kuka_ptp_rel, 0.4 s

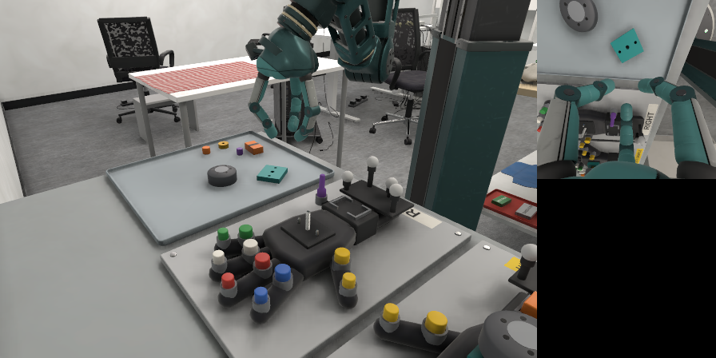R joints -66 1 133 -29 -103 -146, 253 255 116, 0 1 -100, -95 -30 0, 38, tips 0 -27 152, 24 14 152, -23 14 153. Torso joints 717. Base. Camera 211 845 332, 12 -88 -47, -99 -12 -3

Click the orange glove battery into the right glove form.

PTP_REL {A1 19.08, A2 -7.29, A3 4.14, A4 7.35, A5 7.09, A6 -7.33}
